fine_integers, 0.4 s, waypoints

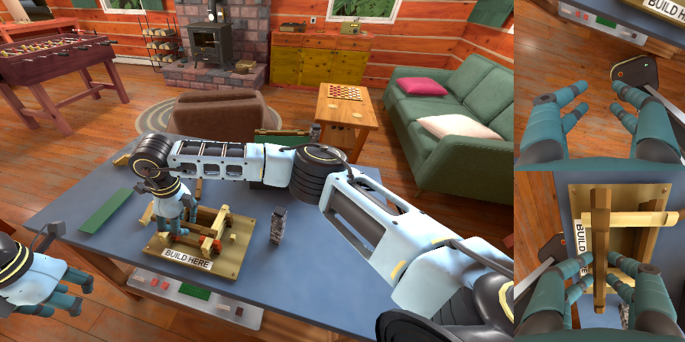R 485 28 113, 0 0 -100, 78 -63 0, 16, tips 19 -15 131, 19 17 131, -19 17 131, -19 -16 131. L 381 245 139, 0 0 -100, -37 -93 0, 31, tips 18 24 131, 19 -23 131, -19 -24 131, -19 24 131. Base. Head -23 42. Camera 131 -30 573, 68 -29 -67, -39 -92 0
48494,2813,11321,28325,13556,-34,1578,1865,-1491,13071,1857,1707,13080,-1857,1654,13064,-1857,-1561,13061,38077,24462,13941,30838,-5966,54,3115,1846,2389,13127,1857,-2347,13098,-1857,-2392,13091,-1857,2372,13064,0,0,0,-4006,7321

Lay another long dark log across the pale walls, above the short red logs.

48612,2819,10904,28285,13665,16,78,1865,-393,12645,1857,-16,12351,-1857,43,12415,-1857,-79,12434,38091,24450,13940,30840,-5966,45,3142,1848,2396,13087,1857,-2384,13059,-1857,-2356,13084,-1857,2456,13058,8,-17,3,-4001,7321
